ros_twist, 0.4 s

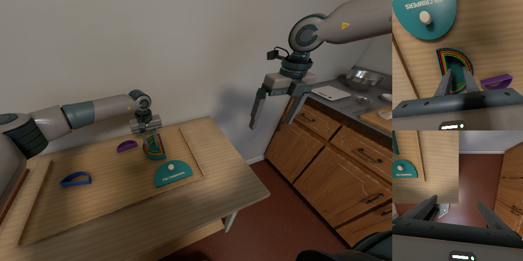R 466 -361 282, 0 0 -100, 0 -100 0, 128. L 683 80 46, 0 0 -100, -14 99 0, 33. Base. Camera 138 -21 593, 73 -17 -66, -23 -97 0

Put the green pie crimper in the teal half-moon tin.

right_twist: {linear: {x: 0.000, y: 0.000, z: 0.000}, angular: {x: 0.00, y: 0.00, z: 0.00}}
right_gripper: {position: 0.128}
left_twist: {linear: {x: 0.001, y: -0.001, z: -0.023}, angular: {x: 0.00, y: 0.00, z: 0.00}}
left_gripper: {position: 0.037}
cmd_vel: {linear: {x: 0.000, y: 0.000}, angular: {z: 0.000}}
